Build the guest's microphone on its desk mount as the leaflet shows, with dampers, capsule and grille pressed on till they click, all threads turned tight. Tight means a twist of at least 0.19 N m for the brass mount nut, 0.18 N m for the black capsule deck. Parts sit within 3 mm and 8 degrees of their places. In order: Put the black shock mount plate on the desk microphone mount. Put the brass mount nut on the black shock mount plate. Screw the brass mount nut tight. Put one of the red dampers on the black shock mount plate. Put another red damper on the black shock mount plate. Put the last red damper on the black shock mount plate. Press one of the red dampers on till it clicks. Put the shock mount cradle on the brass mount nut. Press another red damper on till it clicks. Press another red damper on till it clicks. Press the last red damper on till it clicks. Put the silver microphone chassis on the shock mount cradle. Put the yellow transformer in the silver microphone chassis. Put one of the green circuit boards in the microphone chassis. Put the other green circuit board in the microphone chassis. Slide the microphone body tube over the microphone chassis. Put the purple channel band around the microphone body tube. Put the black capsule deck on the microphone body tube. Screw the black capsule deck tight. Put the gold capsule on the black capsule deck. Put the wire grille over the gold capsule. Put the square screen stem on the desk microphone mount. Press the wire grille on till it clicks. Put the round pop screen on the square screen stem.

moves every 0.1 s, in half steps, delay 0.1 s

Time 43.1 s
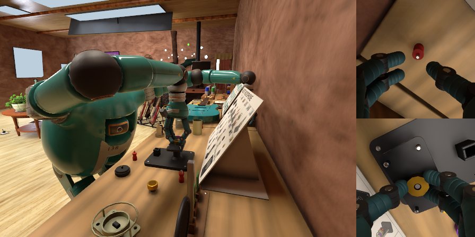C515 R502559398500600500432500574016t500484645i512517647m488516647e463498334 L593564469506600503408507462024t500521646i512480647m488479646e531505513

R500498500500610500500t500518492i500485494m500486495e494480502
R500500500500612500500t500520490i500484493m500485494
R498500501499612498500t500521490i500483493m500484494 L500500500
R498498501499612498500e493478503
R500498500502612499500
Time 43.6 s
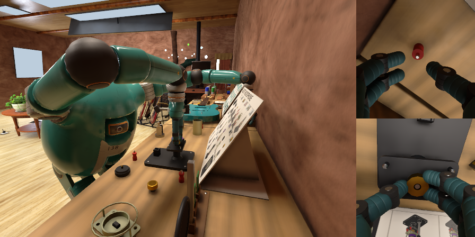C515 R501559398500600500527500596015t500484645i512516646m488516647e462493335 L593564469506600503408507462024t500521646i512480647m488479646e531505513

R501498502500610500500t500516493i500488496m500489496e492472506
R501498502500610500500t500517492i500487495m500488495
R501500502499612498500t500519491i500485494m500486494
R501498502499612498500t500522490i500483494m500484494e493474509
R501498502500610500500m500485494
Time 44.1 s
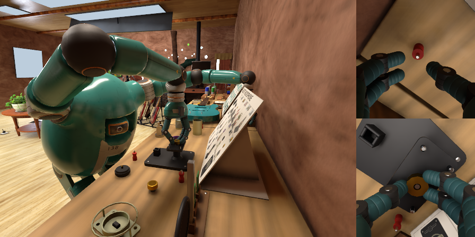C515 R501559398500600500596500527015t500483645i512516646m488515646e460487337 L593564469506600503408507462024t500521646i512480647m488479646e531505513

R503498501500610500500e493470514
R503498501499612498500
R503500501499612498500
R502500499500612500500e493474514
R502498499500612500500
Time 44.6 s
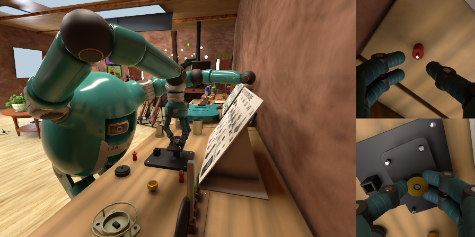C515 R501559399501600500580499440015t500484645i512516647m488516646e459481340 L593564469506600503408507462024t500521646i512480647m488479646e531505513

R502498499500610500500
R504500498500610500500e492470521
R504498498500612500500t500519491i500485494m500486495
R504498498499604498500t500521490i500484493m500485494
R502498499499566498500t500522490
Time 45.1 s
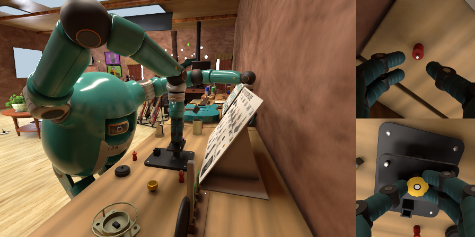C515 R502559399500600500481500402015t500483645i512516647m488516647e457472346 L593564469506600503408507462024t500521646i512480647m488479646e531505513

hold
R501498497500504500500
hold
Rt500517493i500488496m500488496
Rt500506498i500496499m500496499
Rt500499500i500501500m500501500
Rt500498500i500502500m500502500
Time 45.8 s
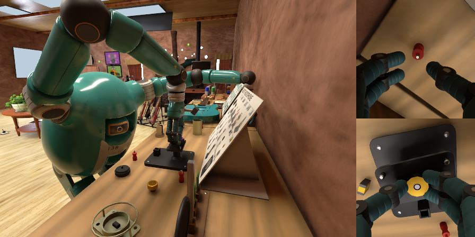C515 R502559399500600500462500407017t500483646i512516647m488516647e456472347 L593564469506600503408507462024t500521646i512480647m488479646e531505513

Rt500497500i500503500m500503500
Rt500497500i500504500m500504500
Rt500495499i500505499m500505499
Rt500497499
Rt500498500m500502500
